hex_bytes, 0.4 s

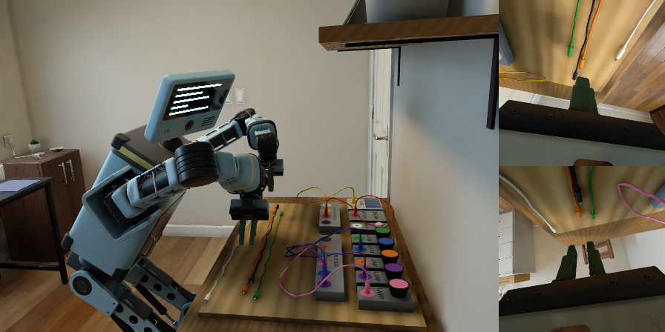R -35 495 1082, -13 67 -73, 99 0 -17, 19. L 57 494 1556, 6 94 33, -99 1 17, 0. Base. Camera 631, -1 25 97, 100 6 0

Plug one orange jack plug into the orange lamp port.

973809A44800800800D498C7804A3E800800800FFF800800800
